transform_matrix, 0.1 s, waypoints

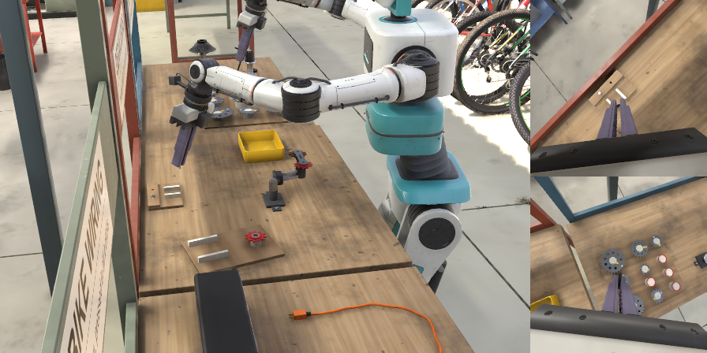R 526 -443 215, 32 -13 -94, -35 -94 2, 4. L 650 175 102, 33 -4 -94, -42 -90 -11, 8. Base. Camera 346 1775 799, 4 -91 -42, -100 -4 -2
right matrix: 0.883 -0.346 0.318 0.526 -0.319 -0.938 -0.134 -0.443 0.345 0.017 -0.939 0.215; gripper: 0.004
left matrix: 0.847 -0.415 0.333 0.650 -0.428 -0.903 -0.037 0.175 0.316 -0.111 -0.942 0.102; gripper: 0.008
base: 0.000 0.000 0.000

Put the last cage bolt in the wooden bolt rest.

right matrix: 0.883 -0.345 0.318 0.526 -0.319 -0.938 -0.133 -0.443 0.344 0.016 -0.939 0.215; gripper: 0.000
left matrix: 0.932 -0.132 0.338 0.680 -0.129 -0.991 -0.034 0.178 0.339 -0.012 -0.941 0.080; gripper: 0.000
